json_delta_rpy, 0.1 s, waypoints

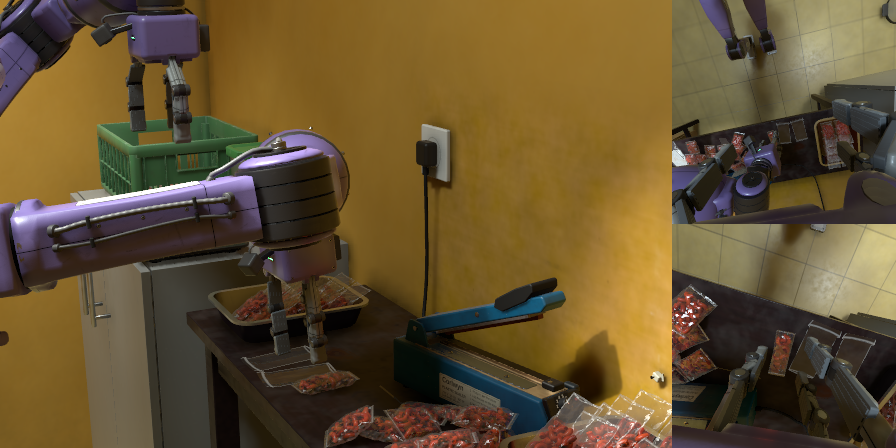R 625 46 77, 9 1 -100, -7 100 0, 50. L 468 140 374, 0 0 -100, 0 100 0, 128. Camera 131 -1220 586, 38 89 -24, 92 -40 -2

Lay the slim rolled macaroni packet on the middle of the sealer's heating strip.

{"right": {"position": {"x": 0.0, "y": 0.0, "z": -10.0}}, "left": {"position": {"x": 0.1, "y": 0.0, "z": -0.1}}}
